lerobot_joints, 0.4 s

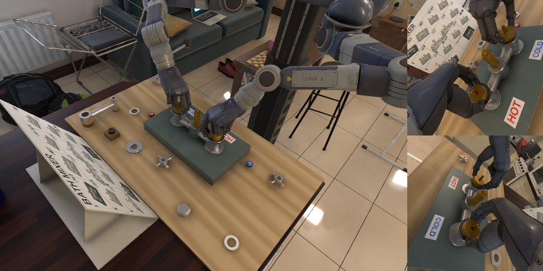R joints 46 84 -92 94 106 -56 -37, 469 -85 127, 0 2 -100, 21 98 2, 35, tips 15 22 125, 24 72 125, 7 72 125, -10 40 59, -21 40 54. L joints 45 98 -104 111 67 -43 43, 466 86 127, 1 1 -100, -80 59 0, 35, tips 15 -23 124, 24 -72 125, 6 -73 125, -10 -40 59, -21 -40 53. Torso joints 650. Base. Camera 938 414 713, -53 -43 -73, -68 72 7
{"right_j1.pos": 46.3, "right_j2.pos": 84.3, "right_j3.pos": -92.4, "right_j4.pos": 94.2, "right_j5.pos": 106.0, "right_j6.pos": -56.0, "right_j7.pos": -37.0, "right_grip.pos": 37, "right_thumb_x.pos": 14.7, "right_thumb_y.pos": 21.8, "right_thumb_z.pos": 124.6, "right_index_x.pos": 23.8, "right_index_y.pos": 72.3, "right_index_z.pos": 125.3, "right_middle_x.pos": 6.8, "right_middle_y.pos": 71.9, "right_middle_z.pos": 125.5, "right_ring_x.pos": -9.5, "right_ring_y.pos": 40.2, "right_ring_z.pos": 58.6, "right_little_x.pos": -21.4, "right_little_y.pos": 40.4, "right_little_z.pos": 53.6, "left_j1.pos": 44.9, "left_j2.pos": 98.5, "left_j3.pos": -104.1, "left_j4.pos": 111.5, "left_j5.pos": 67.0, "left_j6.pos": -43.3, "left_j7.pos": 42.6, "left_grip.pos": 36, "left_thumb_x.pos": 14.7, "left_thumb_y.pos": -22.7, "left_thumb_z.pos": 124.0, "left_index_x.pos": 24.1, "left_index_y.pos": -72.3, "left_index_z.pos": 125.1, "left_middle_x.pos": 6.1, "left_middle_y.pos": -73.0, "left_middle_z.pos": 125.1, "left_ring_x.pos": -9.7, "left_ring_y.pos": -40.3, "left_ring_z.pos": 59.0, "left_little_x.pos": -21.3, "left_little_y.pos": -40.1, "left_little_z.pos": 53.4, "t1.pos": 650.2, "forward.pos": 0.0, "left.pos": 0.0, "turn_left.pos": 0.0}

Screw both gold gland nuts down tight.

{"right_j1.pos": 47.6, "right_j2.pos": 95.1, "right_j3.pos": -102.3, "right_j4.pos": 106.4, "right_j5.pos": 83.6, "right_j6.pos": -39.5, "right_j7.pos": 12.9, "right_grip.pos": 21, "right_thumb_x.pos": 15.5, "right_thumb_y.pos": 32.9, "right_thumb_z.pos": 122.7, "right_index_x.pos": 22.8, "right_index_y.pos": 66.6, "right_index_z.pos": 124.3, "right_middle_x.pos": 6.0, "right_middle_y.pos": 66.5, "right_middle_z.pos": 123.8, "right_ring_x.pos": -10.5, "right_ring_y.pos": 41.9, "right_ring_z.pos": 55.8, "right_little_x.pos": -21.5, "right_little_y.pos": 41.7, "right_little_z.pos": 50.7, "left_j1.pos": 47.4, "left_j2.pos": 91.6, "left_j3.pos": -99.2, "left_j4.pos": 101.3, "left_j5.pos": 98.4, "left_j6.pos": -44.1, "left_j7.pos": -15.4, "left_grip.pos": 21, "left_thumb_x.pos": 15.9, "left_thumb_y.pos": -31.9, "left_thumb_z.pos": 122.1, "left_index_x.pos": 23.4, "left_index_y.pos": -66.2, "left_index_z.pos": 124.2, "left_middle_x.pos": 6.3, "left_middle_y.pos": -67.3, "left_middle_z.pos": 123.9, "left_ring_x.pos": -9.7, "left_ring_y.pos": -41.7, "left_ring_z.pos": 56.6, "left_little_x.pos": -21.2, "left_little_y.pos": -41.0, "left_little_z.pos": 52.0, "t1.pos": 651.1, "forward.pos": 0.0, "left.pos": 0.0, "turn_left.pos": 0.0}
